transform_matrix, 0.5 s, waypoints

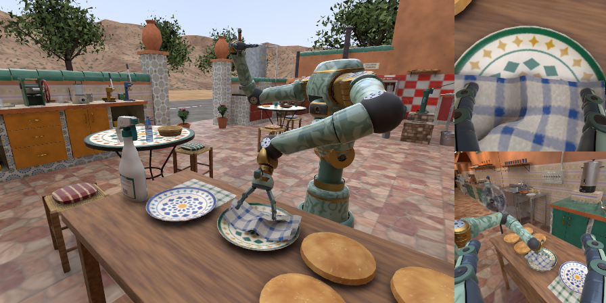R 367 -91 1307, -8 99 -7, 100 8 2, 83, tips 0 -50 96, 0 49 97. L 397 376 860, 32 47 -82, 81 -59 -2, 83, tips 0 50 96, 0 -49 97. Camera 509 889 1167, -8 -96 -28, -100 8 0
right matrix: -0.022 0.997 -0.079 0.367 0.070 0.080 0.994 -0.091 0.997 0.016 -0.072 1.307; gripper: 0.083; thumb: 0.000 -0.050 0.096; index: 0.000 0.049 0.097
left matrix: 0.490 0.809 0.323 0.397 0.656 -0.587 0.475 0.376 0.574 -0.020 -0.819 0.860; gripper: 0.083; thumb: 0.000 0.050 0.096; index: 0.000 -0.049 0.097

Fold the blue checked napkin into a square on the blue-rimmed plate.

right matrix: -0.023 0.997 -0.078 0.367 0.068 0.079 0.995 -0.091 0.997 0.017 -0.070 1.307
left matrix: 0.488 0.810 0.326 0.389 0.658 -0.587 0.473 0.376 0.574 -0.016 -0.819 0.860; index: 0.000 -0.049 0.096
